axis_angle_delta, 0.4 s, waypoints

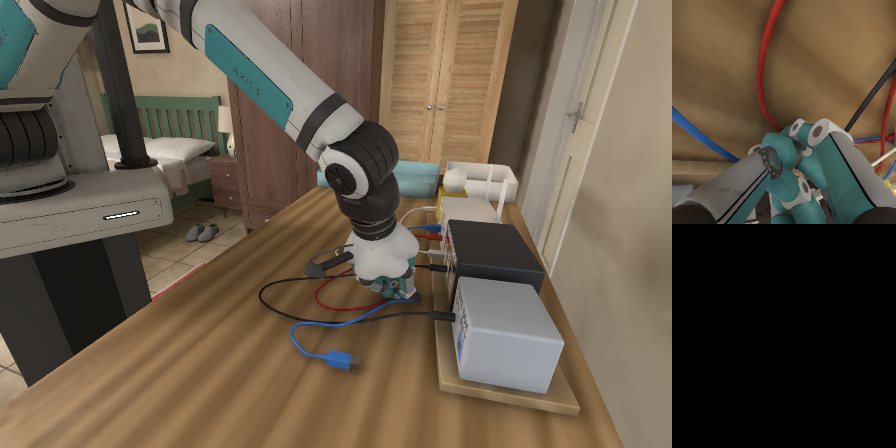R 521 466 851, -10 38 -92, -30 87 39, 25, tips 0 32 89, 5 2 143, -3 -12 124, 9 -13 107, -6 2 143. Base. Camera 833 140 1162, -75 52 -40, 57 82 1

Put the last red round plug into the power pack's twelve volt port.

position: 0.6 -1.2 -0.1; rotation: -0.94 0.35 0.01 0.2; gripper: 3.1; thumb: 0.0 -0.4 1.1; index: -1.1 0.0 -0.7; middle: -1.0 -0.6 -1.6; ring: 0.4 -0.3 -1.3; little: 1.0 -0.1 -0.5
base: 0.0 0.0 0.0
